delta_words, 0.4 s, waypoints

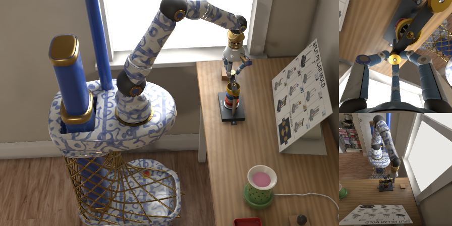R 240 1372 1428, -1 100 -1, -100 -1 -9, 27, tips 0 -24 147, 18 10 147, -18 10 147. Base. Camera 1537, -2 75 66, 100 2 0

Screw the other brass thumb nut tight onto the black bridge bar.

R right 0 cw 51 close 21t500532482i466481473m535479472 B500500500
